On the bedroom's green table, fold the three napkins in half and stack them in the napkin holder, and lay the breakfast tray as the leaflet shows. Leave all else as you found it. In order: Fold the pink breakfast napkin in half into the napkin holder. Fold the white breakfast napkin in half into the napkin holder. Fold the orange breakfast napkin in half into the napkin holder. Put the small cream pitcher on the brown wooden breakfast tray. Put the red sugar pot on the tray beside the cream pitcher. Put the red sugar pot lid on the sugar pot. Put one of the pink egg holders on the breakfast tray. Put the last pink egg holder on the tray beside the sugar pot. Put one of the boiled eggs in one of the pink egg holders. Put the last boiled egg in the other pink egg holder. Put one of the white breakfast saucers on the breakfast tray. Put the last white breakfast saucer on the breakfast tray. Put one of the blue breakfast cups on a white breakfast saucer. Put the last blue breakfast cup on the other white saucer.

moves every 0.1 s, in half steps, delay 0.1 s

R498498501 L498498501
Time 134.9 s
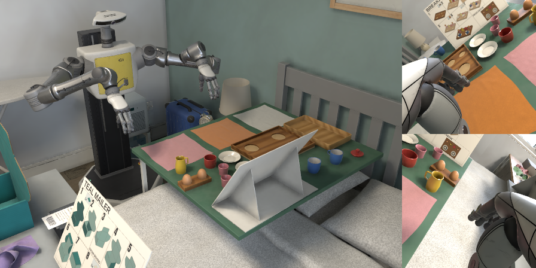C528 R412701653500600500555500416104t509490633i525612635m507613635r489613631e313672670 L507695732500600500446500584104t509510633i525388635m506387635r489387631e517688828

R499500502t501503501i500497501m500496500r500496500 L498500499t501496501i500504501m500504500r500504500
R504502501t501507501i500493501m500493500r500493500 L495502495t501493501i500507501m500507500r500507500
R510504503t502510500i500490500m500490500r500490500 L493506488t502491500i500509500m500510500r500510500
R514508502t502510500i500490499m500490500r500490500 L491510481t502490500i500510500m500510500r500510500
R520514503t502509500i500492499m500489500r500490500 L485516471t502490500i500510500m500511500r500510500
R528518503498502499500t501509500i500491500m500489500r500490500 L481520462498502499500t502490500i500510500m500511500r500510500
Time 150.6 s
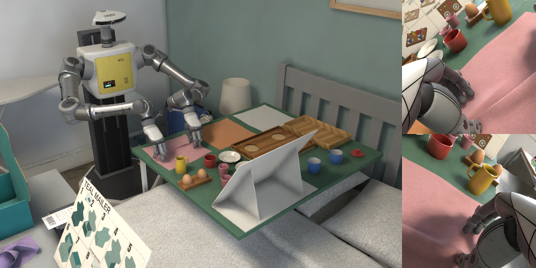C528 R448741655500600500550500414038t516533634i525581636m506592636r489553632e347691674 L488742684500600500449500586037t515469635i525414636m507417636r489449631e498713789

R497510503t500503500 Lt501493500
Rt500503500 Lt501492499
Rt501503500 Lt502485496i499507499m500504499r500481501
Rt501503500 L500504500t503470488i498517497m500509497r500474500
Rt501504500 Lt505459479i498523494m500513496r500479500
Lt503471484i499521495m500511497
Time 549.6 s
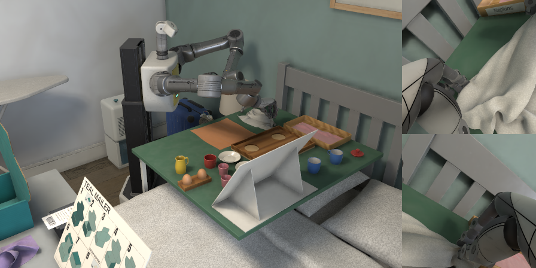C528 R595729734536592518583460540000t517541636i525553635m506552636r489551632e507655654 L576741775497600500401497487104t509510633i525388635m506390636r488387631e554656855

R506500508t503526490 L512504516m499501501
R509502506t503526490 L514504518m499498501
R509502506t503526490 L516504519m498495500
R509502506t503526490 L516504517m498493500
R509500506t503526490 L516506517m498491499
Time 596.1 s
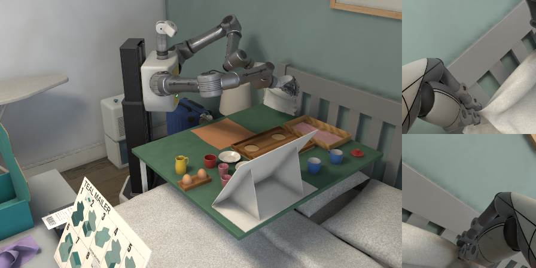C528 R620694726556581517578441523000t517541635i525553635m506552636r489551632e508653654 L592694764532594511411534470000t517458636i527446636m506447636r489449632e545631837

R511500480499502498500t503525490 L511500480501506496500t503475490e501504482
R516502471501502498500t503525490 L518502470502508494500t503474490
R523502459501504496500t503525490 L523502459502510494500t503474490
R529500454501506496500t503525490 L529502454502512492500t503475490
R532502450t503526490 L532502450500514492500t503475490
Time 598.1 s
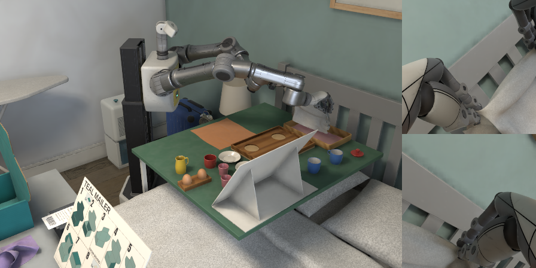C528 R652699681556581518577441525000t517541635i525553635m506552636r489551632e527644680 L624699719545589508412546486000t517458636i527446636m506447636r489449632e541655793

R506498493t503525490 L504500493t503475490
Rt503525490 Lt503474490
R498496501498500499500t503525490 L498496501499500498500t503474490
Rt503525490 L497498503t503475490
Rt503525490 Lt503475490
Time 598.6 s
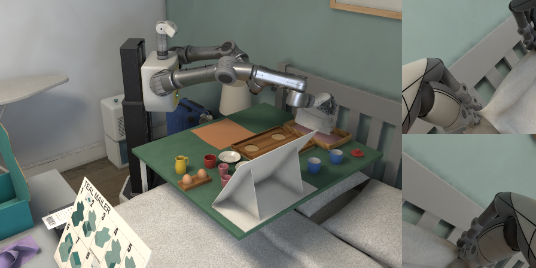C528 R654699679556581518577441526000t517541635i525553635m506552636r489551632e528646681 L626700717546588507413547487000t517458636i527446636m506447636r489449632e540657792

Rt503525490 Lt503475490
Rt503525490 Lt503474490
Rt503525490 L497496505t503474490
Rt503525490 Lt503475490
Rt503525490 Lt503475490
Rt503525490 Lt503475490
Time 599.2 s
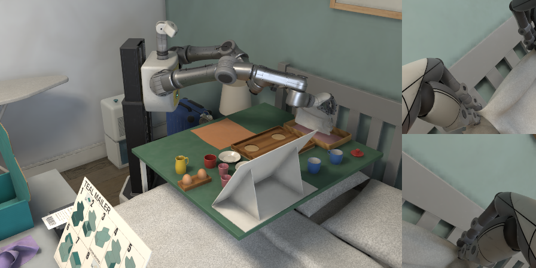C528 R654699679556581518577441526000t517541635i525553635m506552636r489551632e528646681 L626700718546588507413547486000t517458636i527446636m506447636r489449632e541656792

Rt503525490 Lt503475490
Rt503525490 Lt503475490
Rt503525490 Lt503475490
Rt503525490 Lt503475490
Rt503525490 Lt503475490
Rt503525490 Lt503475490
Rt503525490 Lt503475490
Rt503525490 Lt503475490
Rt503525490 Lt503475490
Rt503525490 Lt503475490
Rt503525490 Lt503475490
Rt503525490 Lt503475490
Rt503525490 Lt503475490
Rt503525490 Lt503475490
Rt503525490 Lt503475490
Rt503525490 Lt503475490
Rt503525490 Lt503475490
Rt503525490 Lt503475490
Rt503525490 Lt503475490
Rt503525490 Lt503475490
Rt503525490 Lt503475490
Rt503525490 Lt503475490
Rt503525490 Lt503475490
Rt503525490 Lt503475490
Rt503525490 Lt503475490
Rt503525490 Lt503475490
Rt503525490 Lt503475490
Rt503525490 Lt503475490
Rt503525490 Lt503475490
Rt503525490 Lt503475490
Rt503525490 Lt503475490
Rt503525490 Lt503475490
Rt503525490 Lt503475490
Rt503525490 Lt503475490
Rt503525490 Lt503475490
Rt503525490 Lt503475490
Rt503525490 Lt503475490
Rt503525490 Lt503475490
Rt503525490 Lt503475490
Rt503525490 Lt503475490
Rt503525490 Lt503475490
Rt503525490 Lt503475490
Rt503525490 Lt503475490
Rt503525490 Lt503475490
Rt503525490 Lt503475490
Rt503525490 Lt503475490
Rt503525490 Lt503475490
Rt503525490 Lt503475490
Rt503525490 Lt503475490
Rt503525490 Lt503475490
Rt503525490 Lt503475490
Rt503525490 Lt503475490
Rt503525490 Lt503475490
Rt503525490 Lt503475490
Rt503525490 Lt503475490
Rt503525490 Lt503475490
Rt503525490 Lt503475490
Rt503525490 Lt503475490
Rt503525490 Lt503475490
Rt503525490 Lt503475490
Rt503525490 Lt503475490
Rt503525490 Lt503475490
Rt503525490 Lt503475490
Rt503525490 Lt503475490
Rt503525490 Lt503475490
Rt503525490 Lt503475490
Rt503525490 Lt503475490
Rt503525490 Lt503475490
Rt503525490 Lt503475490
Rt503525490 Lt503475490
Rt503525490 Lt503475490
Rt503525490 Lt503475490
Rt503525490 Lt503475490
Rt503525490 Lt503475490
Rt503525490 Lt503475490
Rt503525490 Lt503475490
Rt503525490 Lt503475490
Rt503525490 Lt503475490
Rt503525490 Lt503475490
Rt503525490 Lt503475490
Rt503525490 Lt503475490
Rt503525490 Lt503475490
Rt503525490 Lt503475490
Rt503525490 Lt503475490
Rt503525490 Lt503475490
Rt503525490 Lt503475490
Rt503525490 Lt503475490
Rt503525490 Lt503475490
Rt503525490 Lt503475490
Rt503525490 Lt503475490
Rt503525490 Lt503475490
Rt503525490 Lt503475490
Rt503525490 Lt503475490
Rt503525490 Lt503475490
Rt503525490 Lt503475490
Rt503525490 Lt503475490
Rt503525490 Lt503475490
Rt503525490 Lt503475490
Rt503525491 Lt503475490
Rt503525491 Lt503475490
Rt503525490 Lt503475490
Rt503525490 Lt503475490
Rt503525490 Lt503475490
Rt503525490 Lt503475490
Rt503525490 Lt503475490
Rt503525490 Lt503475490
Rt503525490 Lt503475490
Rt503525490 Lt503475490e506528500
Rt503525490 Lt503475490e514548504
Rt503525490 L499500504t503475490e512552501
Rt503525490 Lt503475490e507546498
R494500500t503525490 L495500503t503475490
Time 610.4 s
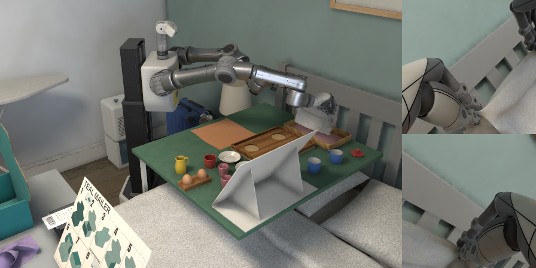C528 R654699679556581518577441526000t517541635i525553635m506552636r489551632e528646681 L626699718546588507413547486000t517458636i527446636m506447636r489449632e543664794

R492500500t503525490 L493502502t503475490
R488500497t503525490 L490502499499500502500t503475490
R486504496499500502500t503525490 L485506496t503475490
R481506493499500504500t503525490 L481506493499500502500t503475490
R479508492499500504500t503525490 L480508491499500504500t503475490
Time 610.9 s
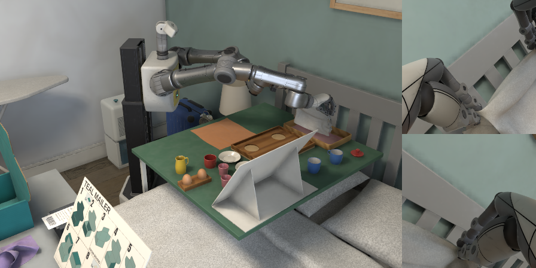C528 R652701678555582518577442526000t517541635i525553635m506552636r489551632e527645679 L624701716545589507412546486000t517458636i527446636m506447636r489449632e543666793

R477510492499500504500t503525491 L478508490t503475490
R478510490499500504500t503525491 L478510490499500504500t503475490
R482512491499500504500t503525490e499512487 L482514491499500504500t503475490
R487514493497500503500t503525490e503516490 L487516493501500504500t503475490e490506483
R494518492495500503500t503525490 L494518492500500506500t503475490
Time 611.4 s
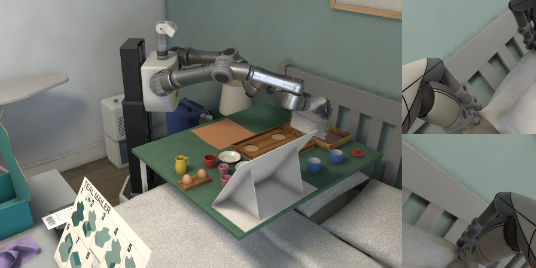C528 R647704675552583517579445526000t517541636i525553635m506552636r489551632e524644675 L619704713542590507411543486000t517458636i527446636m506447636r489449632e542667791

R500520494495500503500t503525490 L500518494t503475490
R503520495495500503500t503525490 L503522495499500504500t503475490
R503520495494500500500t503525491 L503518497499502504500t503475490
R501516496t503525491 L500508500t503475490
R501510498496500501500t503525490 L497498503498500499500t503475490
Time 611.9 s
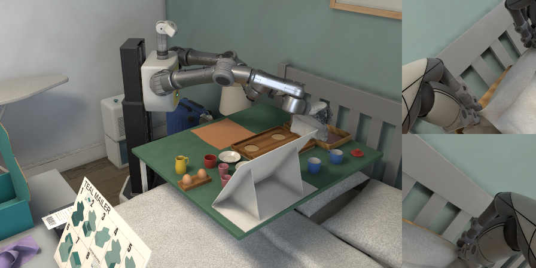C528 R648711673551585513580448529000t517541636i525553635m506552636r489551632e526648676 L620710711538592506409538486000t517458636i527446636m506447636r489449632e540670787

R500502500t503525490 L497496503t503475490
Rt503525490 Lt503475490
Rt503525490 Lt503475490
Rt503525491 Lt503475490
Rt503525491 Lt503475490
Rt503525490 L497498505t503475490
R499498504t503525490 L498500506t503475490e495500495
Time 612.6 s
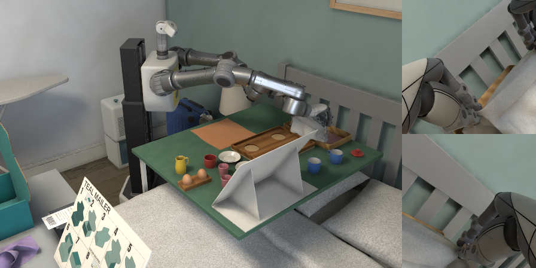C528 R648712672550586512581449530000t517541636i525553635m506552636r489551632e527648677 L620710711538592506409539486000t517458636i527446636m506447636r489449632e540670787

R500502506t503525490 L500504506t503475490e494496492
R502504507499500498500t503525491 L502506507501500498500t503475490e494502490
R504506507497502497500t503525491 L504510509t503475490e497508495
R508510510t503525490 L506516510501500496500t503475490
R509514515496502499500t503525490 L509518513501500496500t503475490
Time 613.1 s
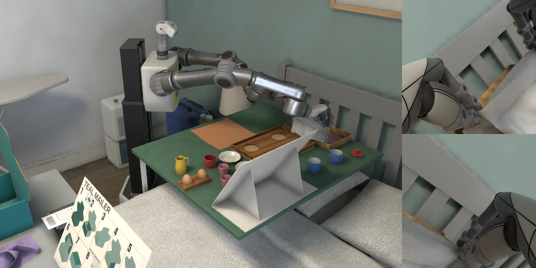C528 R649713673551585511580448530000t517541636i525553635m506552636r489551632e528650678 L621712712539592506409540486000t517458636i527446636m506447636r489449632e540670788

R510514515t503525490 L511520513t503475490
R512514516494500498500t503525490 L512518516501500498500t503475490
R512514518494500498500t503525491 L512516518t503475490
R512514518495502497500t503525491 L514514518t503475490
R514512518495502497500t503525490 L514512518t503475490
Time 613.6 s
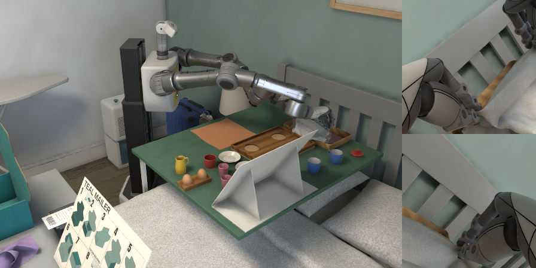C528 R653718677552585507580449531000t517541636i525553635m506552636r489551632e531654681 L625718715541591507410542486000t517458636i527446636m506447636r489449632e542673789

R514512518494502498500t503525490 L514514518t503475490
R514512518494502498500t503525490 L514514518t503475490
R514512518495502497500t503525490 L512512518t503475490
R511508513495500497500t503525491 L510508515t503475490
R505506512496500499500t503525491 L507506512t503475490
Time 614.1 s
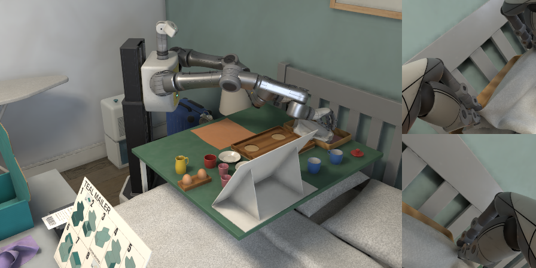C528 R658722681554584502579449532000t517541636i525553635m506552636r489551632e534658685 L630722719541591507410542486000t517458636i527446636m506447636r489449632e543676791

R502502509t503525490 L502504509t503475490
R501500504498502499500t503525490 L500500508t503475490
Rt503525490 L498498506t503475490
Rt503525490 Lt503475490
Rt503525490 Lt503475490
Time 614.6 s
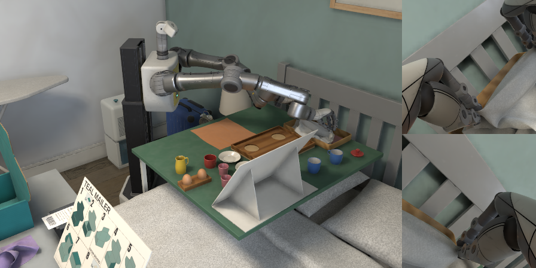C528 R659723682554584501580449533000t517541636i525553635m506552636r489551632e535659686 L631723720541591507410542486000t517458636i527446636m506447636r489449632e543677792

Rt503525490 Lt503475490
R497496503t503525491 Lt503475490
R499498504t503525491 L498498506t503475490
R500500506498500499500t503525490 L500500508t503475490
R502502509496500499500t503525490 L504502509t503475490
R505504512494500498500t503525490 L505504512t503475490
R509506515494500498500t503525490 L509506515498502499500t503475490
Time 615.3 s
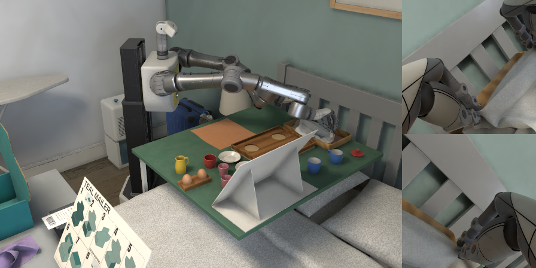C528 R660724683554584499579449534000t517542636i525553635m506552636r489551632e536660688 L632724721541591507410542486000t517458636i527446636m506447636r489449632e544678792

R510508517494502498500t503525490 L512508518t503475490
R510508517494502498500t503525490 L512508518499502502500t503475490
R510508517492502498500t503525490 L510510517t503475490
R510508515492502500500t503525490 L512508518t503475490
R510508517494500500500t503525490 L510508515499500502500t503475490e501506498
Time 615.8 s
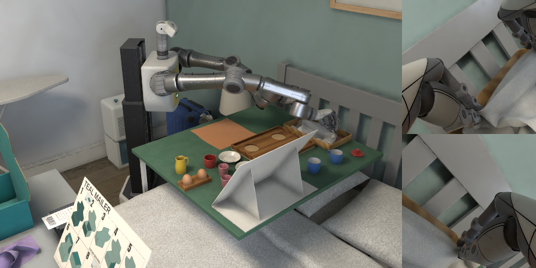C528 R664727686555583494579451536000t517541635i525553635m506552636r489551632e539663694 L636727724540591506410541487000t517458636i527446636m506447636r489449632e545680795

R509506515494500498500t503525490 L509506515t503475490e501504498
R505504512t503525490 L506500510t503475490e501510498
R502500507496502499500t503525490 L502500507t503475490
R498498506t503525490 L500498506500502500500t503475490
Rt503525490 Lt503475490
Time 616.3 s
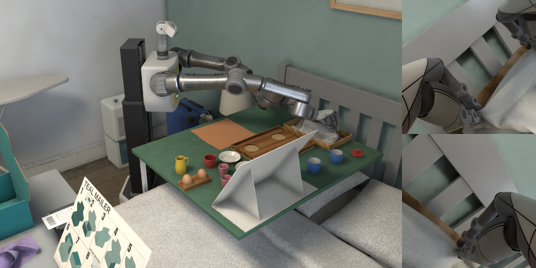C528 R667728689555583490579452537000t517541635i525553635m506552636r489551632e541666697 L639728726539592506409540487000t517458636i527446636m506447636r489449632e546680796

Rt503525490 Lt503475490
R496496501t503525490 Lt503475490
Rt503525490 Lt503475490
Rt503525490 Lt503475490
Rt503525490 Lt503475490
Rt503525490 Lt503475490
Rt503525490 Lt503475490
R494496500t503525490 L495498505t503475490
Rt503525490 Lt503475490
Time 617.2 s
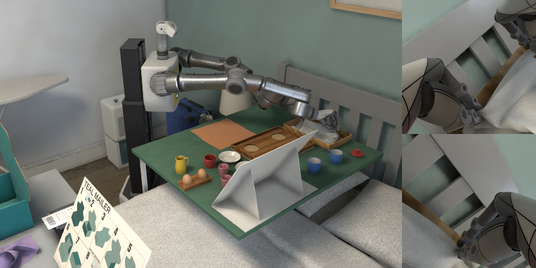C528 R667728689555583490580452537000t517541635i525553635m506552636r489551632e541665697 L639728726540592505409540488000t517458636i527446636m506447636r489449632e546679796

Rt503525490 Lt503475490
R495498503t503525490 Lt503475490
Rt503525490 Lt503475490
Rt503525490 Lt503475490
R497500503t503525490 L498498506t503475490
R500504506498500499500t503525490 L502502507499500502500t503475490
R506506508496500499500t503525490 L506506508t503475490
R508510508494500498500t503525490 L508510510498498501500t503475490
